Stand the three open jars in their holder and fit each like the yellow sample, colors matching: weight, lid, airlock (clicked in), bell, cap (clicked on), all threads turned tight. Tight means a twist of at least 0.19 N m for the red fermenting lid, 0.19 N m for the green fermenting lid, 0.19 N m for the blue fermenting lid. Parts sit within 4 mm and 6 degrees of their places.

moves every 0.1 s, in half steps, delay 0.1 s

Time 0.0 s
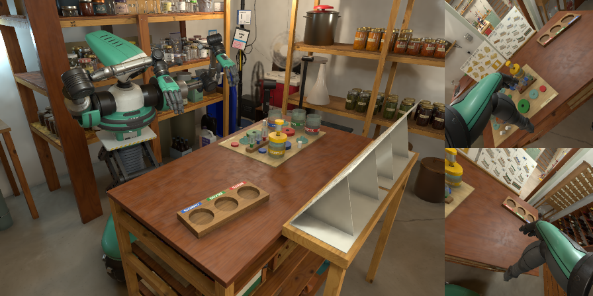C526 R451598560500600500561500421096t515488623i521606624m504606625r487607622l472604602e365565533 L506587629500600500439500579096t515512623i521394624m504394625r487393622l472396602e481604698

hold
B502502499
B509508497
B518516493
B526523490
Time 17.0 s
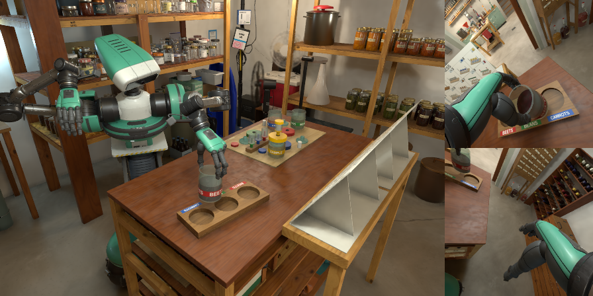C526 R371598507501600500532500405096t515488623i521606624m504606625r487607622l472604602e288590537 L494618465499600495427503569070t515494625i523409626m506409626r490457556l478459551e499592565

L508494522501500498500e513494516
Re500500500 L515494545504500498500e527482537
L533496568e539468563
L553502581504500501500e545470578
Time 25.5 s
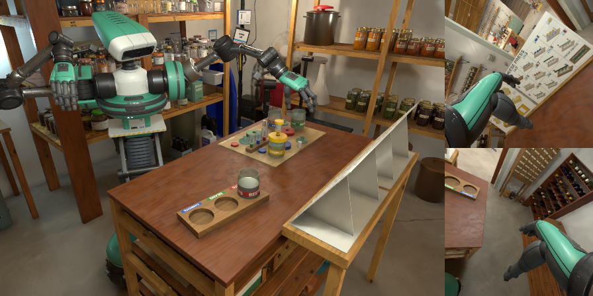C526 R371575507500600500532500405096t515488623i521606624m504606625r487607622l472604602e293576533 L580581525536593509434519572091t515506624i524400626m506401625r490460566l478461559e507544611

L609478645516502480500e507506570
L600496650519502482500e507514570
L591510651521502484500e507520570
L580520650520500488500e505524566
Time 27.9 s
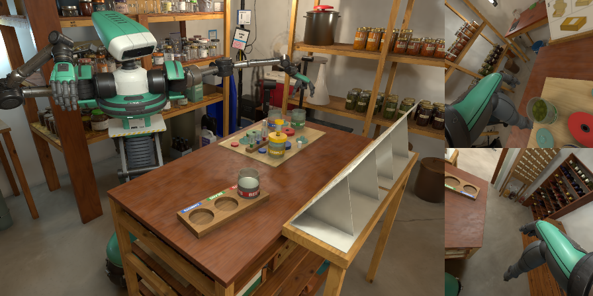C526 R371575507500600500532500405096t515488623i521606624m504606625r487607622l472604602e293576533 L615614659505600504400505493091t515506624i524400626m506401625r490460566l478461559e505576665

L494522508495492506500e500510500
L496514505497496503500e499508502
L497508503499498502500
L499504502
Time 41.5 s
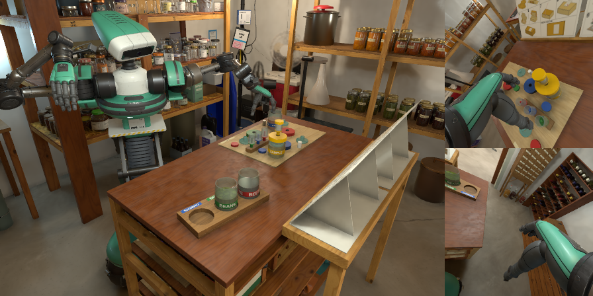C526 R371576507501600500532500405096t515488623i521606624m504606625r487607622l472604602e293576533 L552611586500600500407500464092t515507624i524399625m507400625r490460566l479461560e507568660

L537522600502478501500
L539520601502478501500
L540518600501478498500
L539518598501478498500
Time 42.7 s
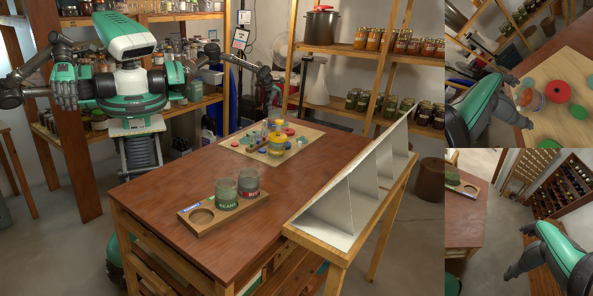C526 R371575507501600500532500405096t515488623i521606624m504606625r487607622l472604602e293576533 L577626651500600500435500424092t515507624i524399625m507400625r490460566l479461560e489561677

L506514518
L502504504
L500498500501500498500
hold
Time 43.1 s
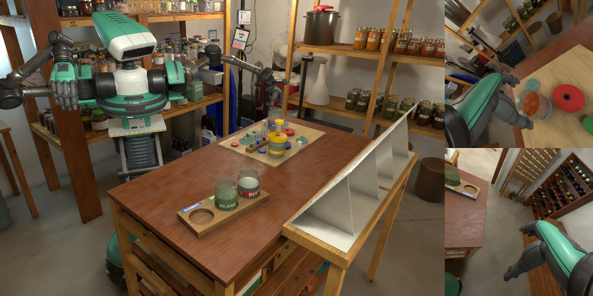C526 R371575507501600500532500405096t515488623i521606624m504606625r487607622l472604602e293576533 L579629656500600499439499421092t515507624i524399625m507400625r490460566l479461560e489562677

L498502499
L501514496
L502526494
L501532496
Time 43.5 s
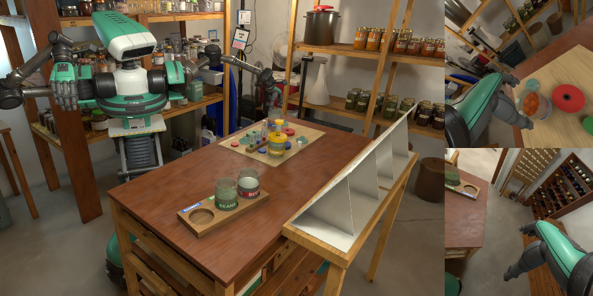C526 R371575507501600500532500405096t515488623i521606624m504606625r487607622l472604602e293576533 L579629656500600500439500421092t515507624i524399625m507400625r490460566l479461560e490563677

L501530498t500497500i500503500m500503500
L500522500t500495500i500505500m500505500
L500516500t500495500i500505500m500505500
Lt500495500i500505500m500505500
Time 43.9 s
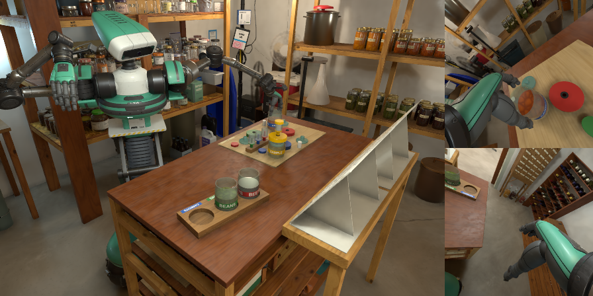C526 R371575507501600500532500405096t515488623i521606624m504606625r487607622l472604602e293576533 L579636656500600500439500421087t515504624i524403625m507402625r490460566l479461560e491564676

Lt500495500i500505500m500505500
Lt500495500i500505500m500505500
Lt500495500i500505500m500505500
Lt500495500i500500501m499500500
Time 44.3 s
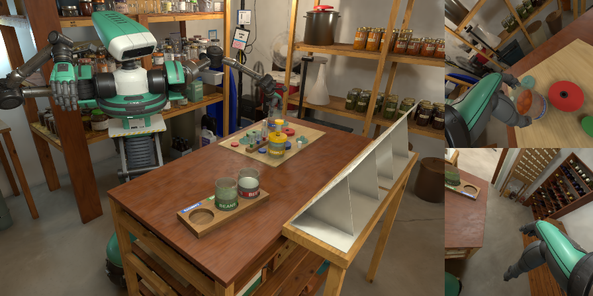C526 R371575507501600500532500405096t515488623i521606624m504606625r487607622l472604602e293576533 L579637655500600500439500421075t515498624i524408625m507408625r490460566l479461560e492564676

Lt500495500i500503500m500502500
Lt500484500i499509500m500508499r500500498l500500498
Lt501473498i499515499m500514498r500500497l500500497
Lt501471497i499516500m500516498
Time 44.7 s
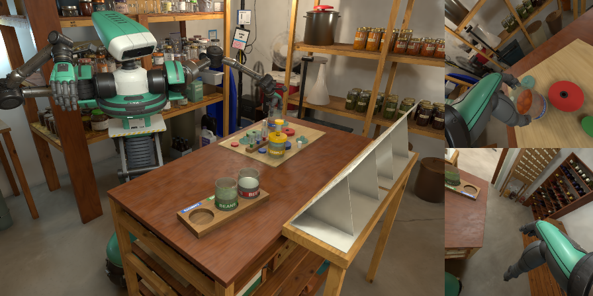C526 R371575507501600500532500405096t515488623i521606624m504606625r487607622l472604602e293576533 L579637655500600500439500421071t516495624i524409625m506409625r490460565l479461559e492564676

Lt501469496i499517499m500517498r500500497l501500497
Li499517500r500500497
Ll501499498
Lr500500497l500500498
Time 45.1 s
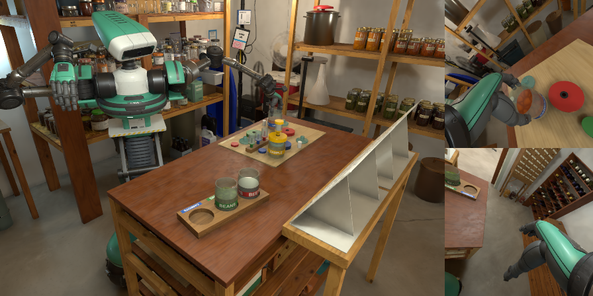C526 R372575507501600500532500405096t515488623i521606624m504606625r487607622l472604602e293576533 L579637656500600500439500421070t516494625i525409625m507409625r490460561l479461555e492564676

L498496499
L497480497t501471496r500499497l500500498
L497460495500502500500
L489442476500508500500
L475432451500514500500t501469496r499499498l500499499
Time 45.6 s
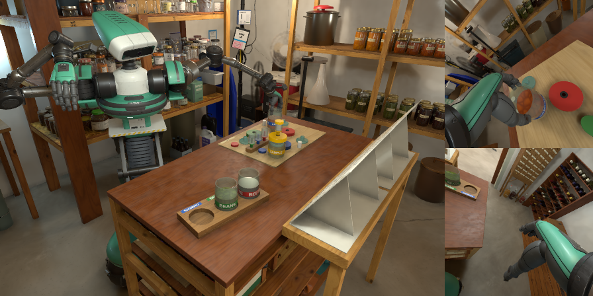C526 R372575507501600500532500405096t515488623i521606624m504606625r487607622l472604602e293576533 L579634655500600500438500421070t516495624i524410625m507410625r491459558l479460553e491563677

L466434431500520500500
L460440419500524500500
L458446415500526500500r500499499l500499499
L460448413500526500500
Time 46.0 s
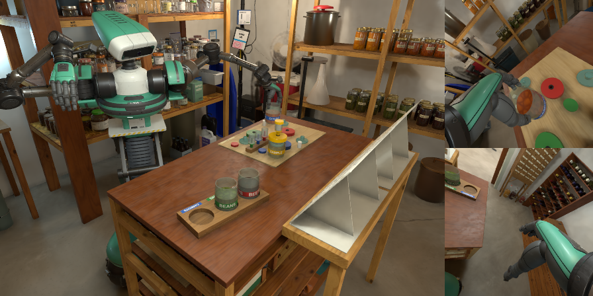C526 R372575507501600500532500405096t515488623i521606624m504606625r487607622l472604602e293576533 L572621641500600500428500431070t515495624i524410625m507410625r490458556l478459552e488560677

L458448412500526500500e508502493
L458452412499526502500
L457462411499528502500
L455474407499528502500
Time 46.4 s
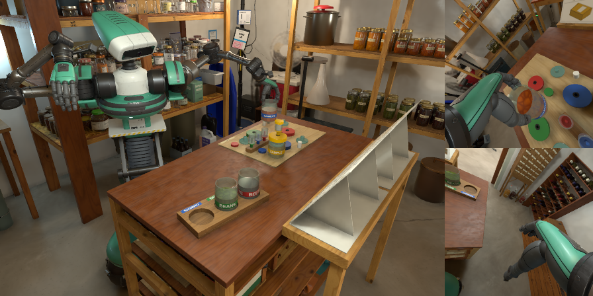C526 R372575507501600500532500405096t515488623i521606624m504606625r487607622l472604602e293576533 L564610622500600500416500446070t515495624i524410625m507410625r490458556l478459551e489559676

L454482404500528500500
L454484404500530500500
L454484404499530502500
L453482405499528502500
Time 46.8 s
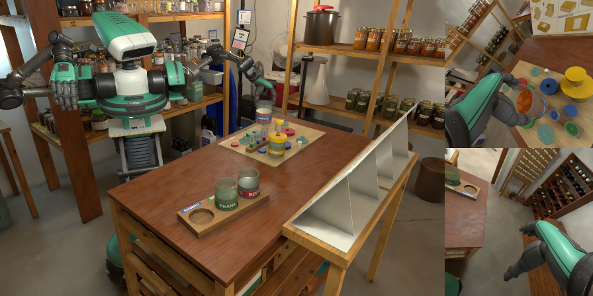C526 R372575507501600500532500405096t515488623i521606624m504606625r487607622l472604602e293576533 L554606601500600501406501466070t515495624i524410625m507410625r490458556l478459551e495560671

L453484405499528502500
L454488404500530500500
L454492404500530500500
L454496404497530500500t503469496i498516499r500499500e550548432
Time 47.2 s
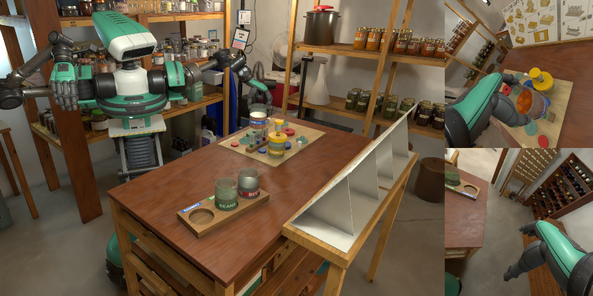C526 R372575507501600500532500405096t515488623i521606624m504606625r487607622l472604602e293576533 L544603580500600501401500488070t515495624i524410625m507410625r490458556l478459551e505565661

L454496404497530500500
L454494404499528502500
L453496405500528500500
L453496405498530499500
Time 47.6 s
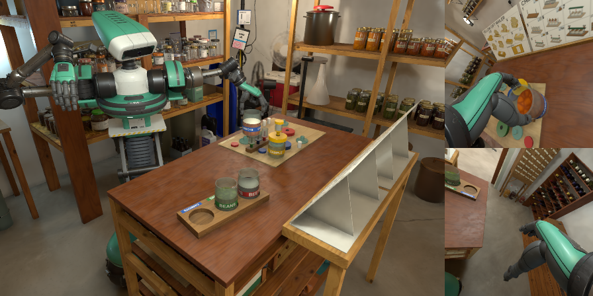C526 R372575507501600500532500405096t515488623i521606624m504606625r487607622l472604602e293576533 L535603559500600500400500510070t517495624i524410625m506410625r490457556l478458551e516577643

L454494404497530500500
L454494404499528502500
L453494405500528500500t500469496m500515498
L452494404498530499500
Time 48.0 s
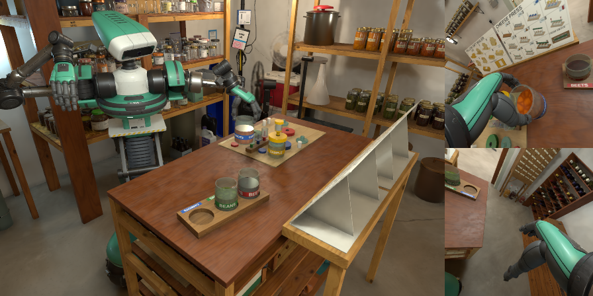C526 R372575507501600500532500405096t515488623i521606624m504606625r487607622l472604602e293576533 L525603537499600500405499531070t517495624i524410625m506410625r490457556l478458551e519592620

L452494404498530499500
L453496405498528499500
L454496404497528500500e475502426
L454496404497530500500e473496429
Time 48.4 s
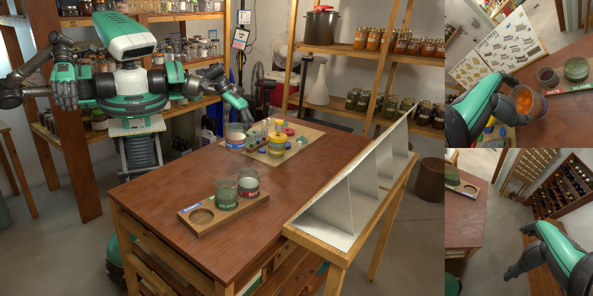C526 R372575507501600500532500405096t515488623i521606624m504606625r487607622l472604602e293576533 L515602516500600501414500552070t516495624i524410625m506410625r490457556l478458551e515597600

L454494404497530500500e469494431
L453494405497530500500
L454494404497528500500
L454496404497528500500
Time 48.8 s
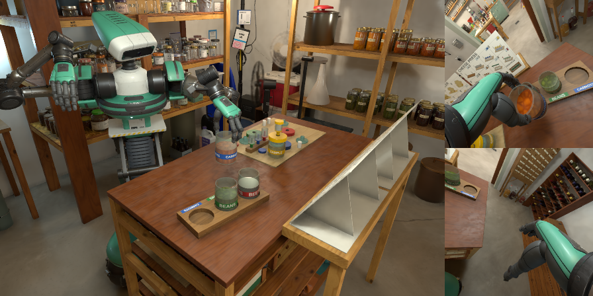C526 R372575507501600500532500405096t515488623i521606624m504606625r487607622l472604602e293576533 L505602494500600501428499570070t516495624i524411625m506410625r490457556l478458551e508596583

L454496404497530500500
L456496405497530500500
L456500405497528500500
L456510408497528500500
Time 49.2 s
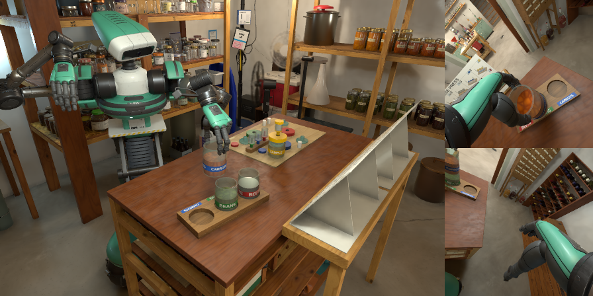C526 R372575507501600500532500405096t515488623i521606624m504606625r487607622l472604602e293576533 L496602476500600501443499582070t516495624i524411625m506410625r490457556l478458551e496592569

L462534423497524500500
L473560442497518500500
L485582462497510500500
L492588478496506502500
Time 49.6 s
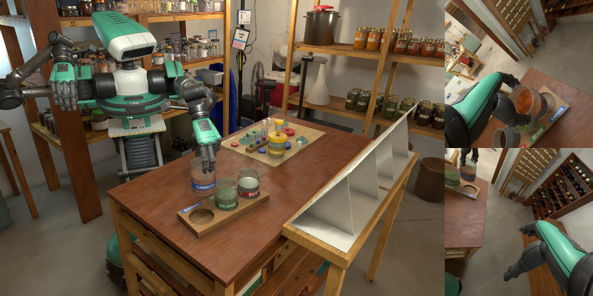C526 R371576507501600500532500405096t515488623i521606624m504606625r487607622l472604602e293576533 L487610456500600502462499592070t516495624i524411625m506410625r490457556l478458551e483589559

L496572489496504502500
L498546493
L498518496
L497502500
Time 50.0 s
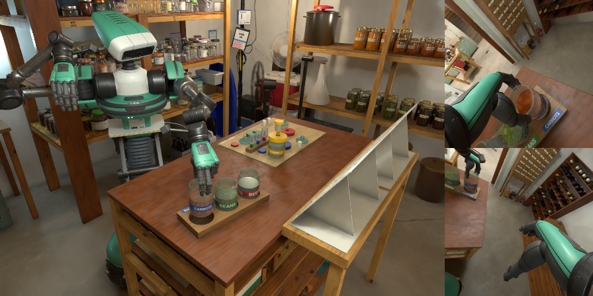C526 R372576507501600500532500405096t515488623i521606624m504606625r487607622l472604602e293576533 L486625452500600500465500594070t516495624i524411625m506410625r490457556l478458551e481596558

hold
L500496503
hold
L502502501
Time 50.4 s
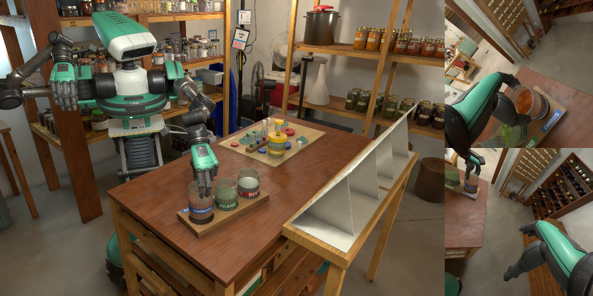C526 R371576507501600500532500405096t515488623i521606624m504606625r487607622l472604602e293576533 L485627452500600500465500594070t516495624i524411625m506410625r490457556l478458551e481596558

L500508500
L500510500
L499510502
L499516502e503504503
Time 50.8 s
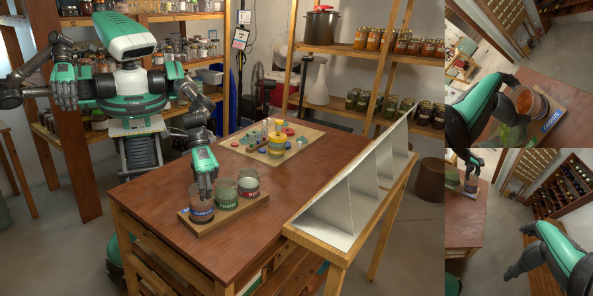C526 R372576507501600500532500405096t515488623i521606624m504606625r487607622l472604602e293576533 L486629451500600500465500594070t516495624i524411625m506410625r490457556l478458551e481597558

L499522502e503504503
L500518503
L500510503
L500502500
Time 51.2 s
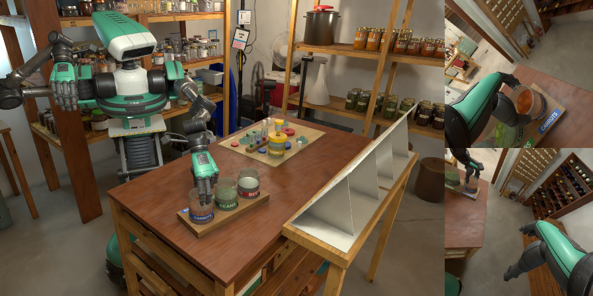C526 R372575507501600500532500405096t515488623i521606624m504606625r487607622l472604602e293576533 L486633451500600500465500594070t516495624i524411625m506410625r490457556l478458551e481599559

hold
hold
L499498502t500476498i498512500m500511499
Lt500492500i499504500m500504500
Lt500501500i500499500m500499500
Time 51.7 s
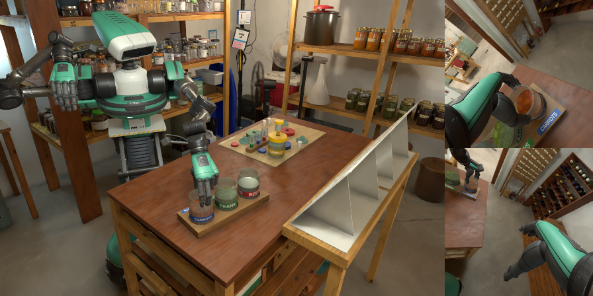C526 R371576507501600500532500405096t515488623i521606624m504606625r487607622l472604602e293576533 L486635451500600500465500594070t516495624i524410625m506410625r490457556l478458551e481599559

Lt500501500i500499500m500499500
Lt500501500i500498500m500498500
L502498501t500502500i500498500m500498500
Lt500506500i500495500m500495500r500501501l500501501
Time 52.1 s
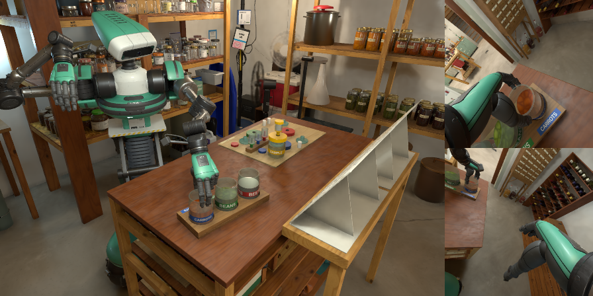C526 R371576507501600500532500405096t515488623i521606624m504606625r487607622l472604602e293576533 L486635451500600500465500594075t516498624i524407625m506407625r490457556l478458551e481599559

L499496502t499509500i500491500m500491500r500500503l500501504
L499480502i500493500m500493500r500501504l500501503
L500460500t499503500i500498500m500498500r500503505l501501506
L500452500r500502506l501501504
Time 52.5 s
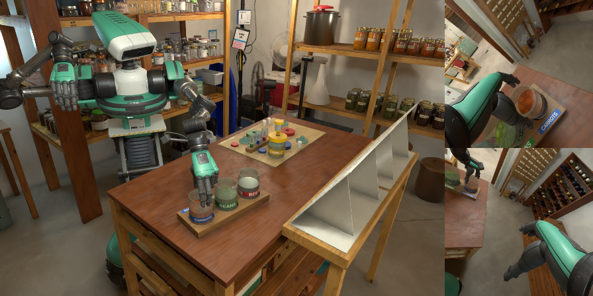C526 R371576507501600500532500405096t515488623i521606624m504606625r487607622l472604602e293576533 L486632451500600500465500594093t515507624i524399625m506399625r490458559l478460554e481598559

L500456500t500499500l501501504
L500472500i500501500r500499503l500500502
Lr500500502
Ll500500501
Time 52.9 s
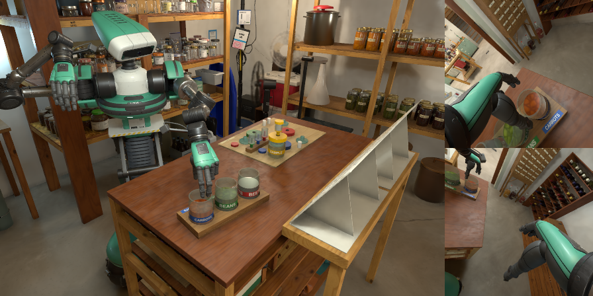C526 R371575507501600500532500405096t515488623i521606624m504606625r487607622l472604602e293576533 L485624451500600500465500594090t515506624i524401625m506400625r490459565l479461559e481594558

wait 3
Li499499500m500501500
Lt500502500i497498500m499514498
Lt500504499i494496499m498541484
Lt500505499i493495499m499552461
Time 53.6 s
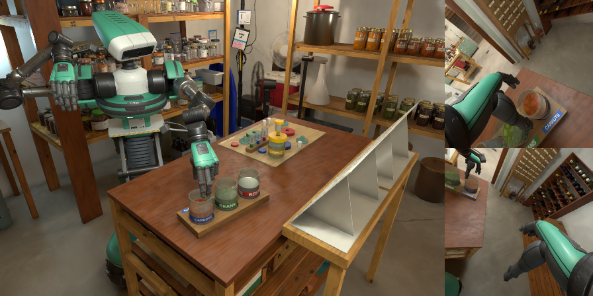C526 R371575507501600500532500405096t515488623i521606624m504606625r487607622l472604602e293576533 L485624451500600500465500594088t515507624i522399625m506409624r490460566l478461560e481594558

Lt500505499i494496499m501537455
Lm501515466
Lm501503485
hold
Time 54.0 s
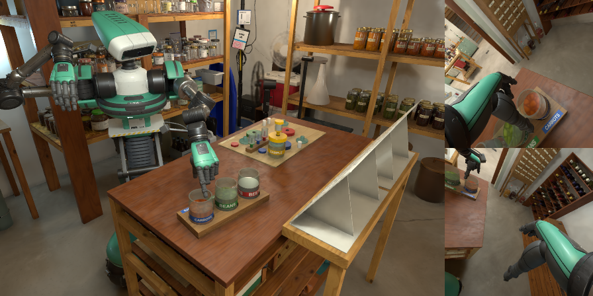C526 R371575507501600500532500405096t515488623i521606624m504606625r487607622l472604602e293576533 L485624451500600500465500594072t515512623i515395624m506456577r490460566l478461560e481594558

hold
L515496517500498500500t500495501i500505501
L530494540500496500500t500489501i500511501
L548490562500492500500t500486501i500512501
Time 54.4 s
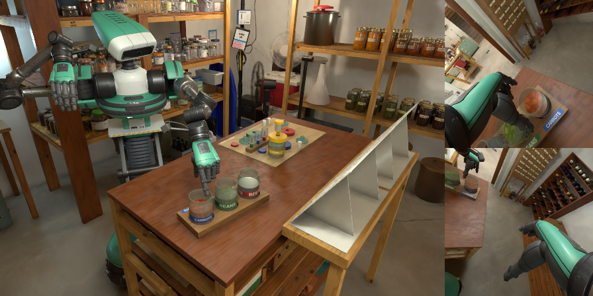C526 R371576507501600500532500405096t515488623i521606624m504606625r487607622l472604602e293576533 L486624453500600500464500593070t515511623i515397625m506456575r490460566l478461560e482595559

L561486578500490500500t500487500i500508499
L569484587500490500500t500487500i500509499e575516569
L569486590502490501500t500487500i500511500
L569486590503490500500t500486500i500513500
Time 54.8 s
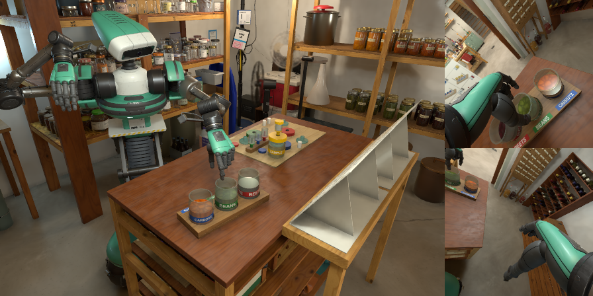C526 R372576507501600500532500405096t515488623i521606624m504606625r487607622l472604602e293576533 L501621471500600499457501590043t515492624i515413625m506456575r490460566l478461560e497601572

L569484587503490500500t500498500i500505500
L569484587502490501500t501490499i501510499m500500498r500500499l500500499
L567486588502490501500t500501500i500502500m500500499r499500500l501500500
L569486590502488501500t500498500i500504500
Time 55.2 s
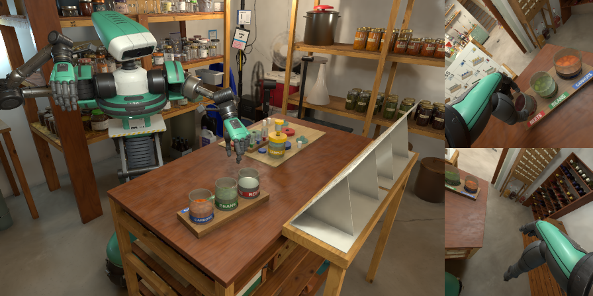C526 R371575507501600500532500405096t515488623i521606624m504606625r487607622l472604602e293576533 L515619490500600499450501587026t515482624i516425625m506456574r490460565l478461559e509602589

L570486588502488501500t500495500i500506500e534482585
L569486587501490498500t502477495i503523494m500500498r500500498l500500498
L569484587501490498500t500499500i500501500m500500501r501500500l500501500
L567484585502490501500t500505501i499493501l500500501
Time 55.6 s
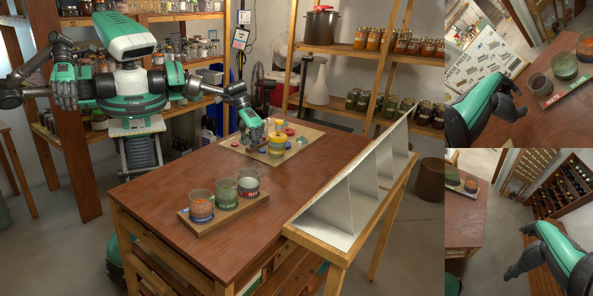C526 R371575507501600500532500405096t515488623i521606624m504606625r487607622l472604602e293576533 L530616509501600500443501582007t516470622i517439623m506457572r490460565l479461559e517599607

L566486587502490501500t499511502l500500501
L566486587500490500500
L567484585500490500500
L567484585502490501500
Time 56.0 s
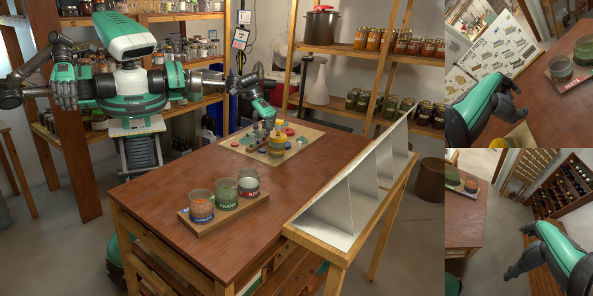C526 R371575507501600500532500405096t515488623i521606624m504606625r487607622l472604602e293576533 L545613528500600499437501577023t515479624i515427625m506457574r491460566l478461560e519591627

L569486587502488501500
L569486587501488498500
L567486585501490498500
L567486585500490500500e477454548
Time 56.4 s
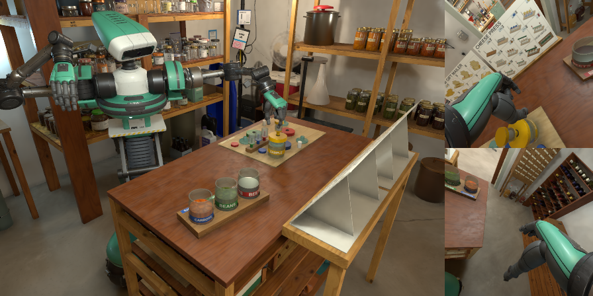C526 R371575507501600500532500405096t515488623i521606624m504606625r487607622l472604602e293576533 L560610548500600500430500572023t515480624i515427625m506457574r491460566l478461560e516577643

L569488587500490500500e476470545
L569492587500488500500e478474536
L567500585500488500500
L565522581500490500500
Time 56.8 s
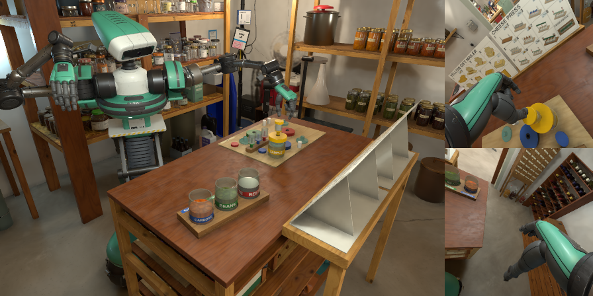C526 R371575507501600500532500405096t515488623i521606624m504606625r487607622l472604602e293576533 L575608567500600500425500566023t515480624i515427625m506457574r491460566l478461560e511568653

L561542578500490500500
L557558572503490500500
L554564570501492498500
L554568570500492500500
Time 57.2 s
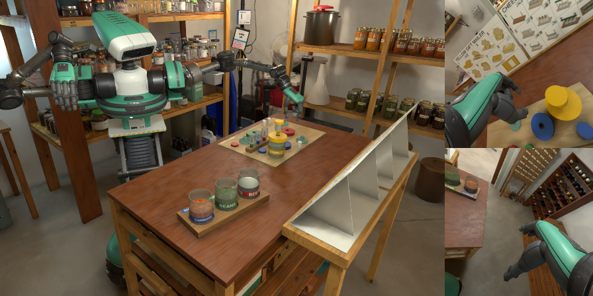C526 R371575507501600500532500405096t515488623i521606624m504606625r487607622l472604602e293576533 L588618583500600500420500560023t515480624i515427625m506457574r491460566l478461560e508567657

L554566570500490500500
L554566570501490498500
L554566570501492498500
L554566567500492500500
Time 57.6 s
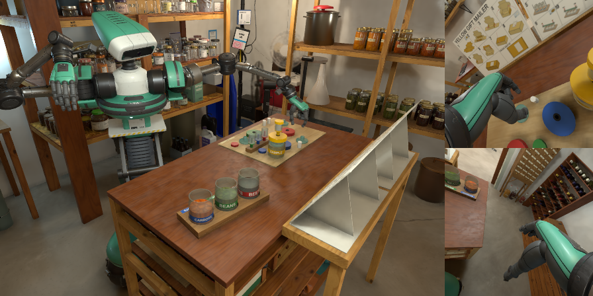C526 R371575507501600500532500405096t515488623i521606624m504606625r487607622l472604602e293576533 L599633599500600500416500555023t515480624i515427625m506457574r491460566l478461560e509570657

L549562563500492500500
L538550549501494498500
L523534532501496498500
L511516514
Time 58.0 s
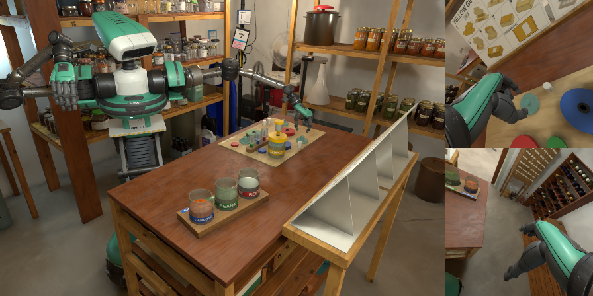C526 R372575507501600500532500405096t515488623i521606624m504606625r487607622l472604602e293576533 L609646611499600500414499551023t515480624i515427625m506457574r491460566l478461560e512576653

hold
hold
hold
hold
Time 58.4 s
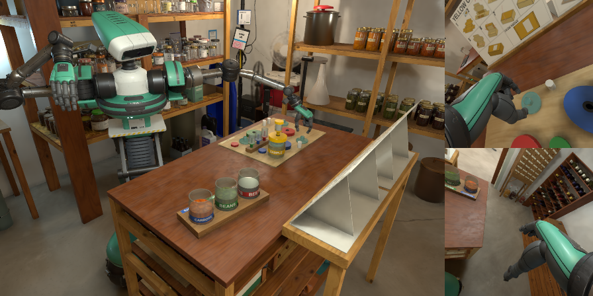C526 R371575507501600500532500405096t515488623i521606624m504606625r487607622l472604602e293576533 L610647612500600500414500551023t515480624i515427625m506457574r491460566l478461560e513578652

hold
L500500500
L498502499
hold
L500500500
hold
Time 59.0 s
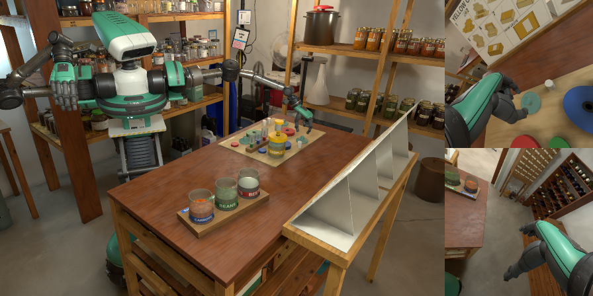C526 R371575507501600500532500405096t515488623i521606624m504606625r487607622l472604602e293576533 L610647612500600500414500551023t515480624i515427625m506457574r491460566l478461560e513578652

hold
L503512497
L504524495
L502528494
L501524498t500497500i500502500
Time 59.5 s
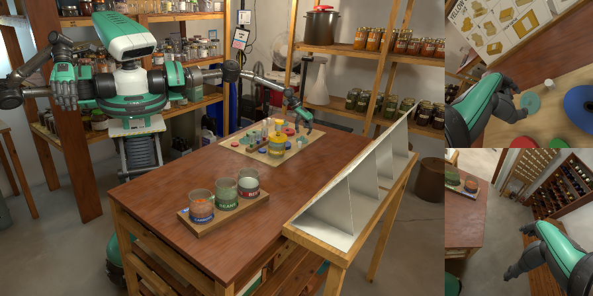C526 R371575507501600500532500405096t515488623i521606624m504606625r487607622l472604602e293576533 L610650611500600500414499551023t515480624i515427625m506457574r491460566l478461560e514579651

L500518500t500495500i500504500
L500514500
Lt500496500i500504500
Lt500497500i500504500
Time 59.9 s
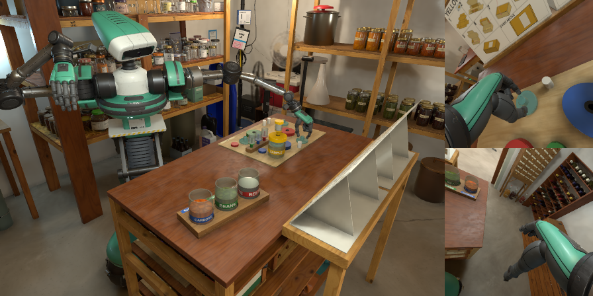C526 R371575507501600500532500405096t515488623i521606624m504606625r487607622l472604602e293576533 L610654611500600500414500551017t515476624i516430625m506457574r491460566l478461560e514581649

Lt500497500i500504500
Lt500497500i500504500
Lt500497500i500504500
Lt500496500i500504500
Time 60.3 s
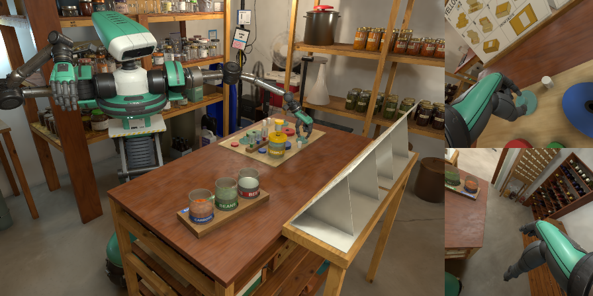C526 R371575507501600500532500405096t515488623i521606624m504606625r487607622l472604602e293576533 L610654611500600500414500551012t515472624i516434625m506457574r491460566l478461560e514581649

Lt500496500i500504500
Lt500498499i500503499
Lt501492498i501509497m500500498r500500498l501500498
Lt501486496i502515495m500500497r500500497
Lt501484495i502515495m500500497l501500497
